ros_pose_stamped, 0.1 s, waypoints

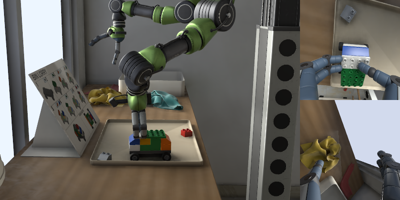R 623 -369 254, 58 -5 -81, 78 -25 57, 126, tips 0 -75 146, 12 74 147, -12 74 147. L 410 421 80, -6 -6 -100, 10 -99 5, 32, tips 0 25 127, 12 -24 131, -12 -24 131. Base. Camera 360 1599 453, 2 -98 -22, -100 -2 1
right_pose: {position: {x: 0.6228, y: -0.3694, z: 0.2538}, orientation: {x: 0.757, y: 0.576, z: 0.230, w: 0.205}}
right_gripper: {position: 0.1261}
right_thumb: {thumb_x: 0.0000, thumb_y: -0.0749, thumb_z: 0.1456}
right_index: {index_x: 0.0115, index_y: 0.0737, index_z: 0.1467}
right_middle: {middle_x: -0.0115, middle_y: 0.0737, middle_z: 0.1467}
left_pose: {position: {x: 0.4100, y: 0.4211, z: 0.0799}, orientation: {x: 0.998, y: 0.049, z: -0.030, w: 0.026}}
left_gripper: {position: 0.0322}
left_thumb: {thumb_x: 0.0000, thumb_y: 0.0253, thumb_z: 0.1273}
left_index: {index_x: 0.0115, index_y: -0.0241, index_z: 0.1309}
left_middle: {middle_x: -0.0115, middle_y: -0.0240, middle_z: 0.1309}
base: {forward: 0.0000, left: 0.0000, turn_left: 0.000}

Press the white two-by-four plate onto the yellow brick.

right_pose: {position: {x: 0.6238, y: -0.3686, z: 0.2534}, orientation: {x: 0.757, y: 0.576, z: 0.229, w: 0.205}}
right_index: {index_x: 0.0115, index_y: 0.0736, index_z: 0.1468}
right_middle: {middle_x: -0.0115, middle_y: 0.0736, middle_z: 0.1468}
left_pose: {position: {x: 0.4075, y: 0.4201, z: 0.0606}, orientation: {x: 0.998, y: 0.048, z: -0.032, w: 0.024}}
left_gripper: {position: 0.0175}
left_thumb: {thumb_x: 0.0000, thumb_y: 0.0049, thumb_z: 0.1161}
left_index: {index_x: 0.0115, index_y: -0.0063, index_z: 0.1224}
left_middle: {middle_x: -0.0115, middle_y: -0.0066, middle_z: 0.1229}
base: {forward: 0.0005, left: -0.0003, turn_left: 0.000}
